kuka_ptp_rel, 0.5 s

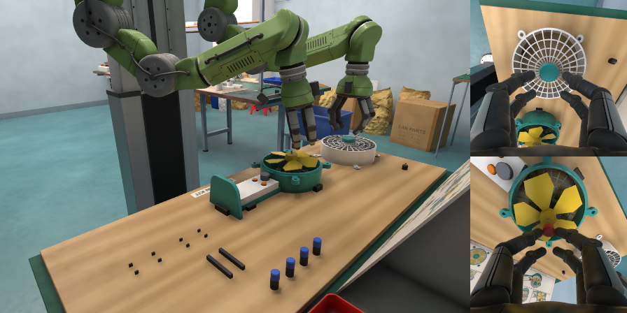R joints -39 -1 38 77 136 127 39, 447 107 119, 15 15 -98, -71 70 0, 18, tips 18 -16 147, 18 17 147, -18 14 146, -18 -12 146. L joints 20 -18 61 66 128 140 -70, 447 329 107, 0 -3 -100, 100 6 0, 41, tips 19 28 147, 18 -29 147, -18 -29 147, -18 29 147. Torso joints 771. Base. Camera 853 -475 351, -70 61 -37, 67 75 -2

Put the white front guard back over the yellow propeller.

R: PTP_REL {A1 -0.02, A2 0.07, A3 -0.03, A4 -0.07, A5 0.00, A6 -0.02, A7 0.03}
R: GRIP(1.6)
R: SET_thumb({thumb_x 0.0, thumb_y 3.6, thumb_z -1.3})
R: SET_index({index_x 0.0, index_y -5.8, index_z -2.0})
R: SET_middle({middle_x 0.0, middle_y -6.2, middle_z -2.2})
R: SET_ring({ring_x 0.0, ring_y 6.4, ring_z -2.0})
L: PTP_REL {A1 0.96, A2 0.52, A3 -0.88, A4 -0.38, A5 1.09, A6 -1.89, A7 -1.87}
L: GRIP(41.3)
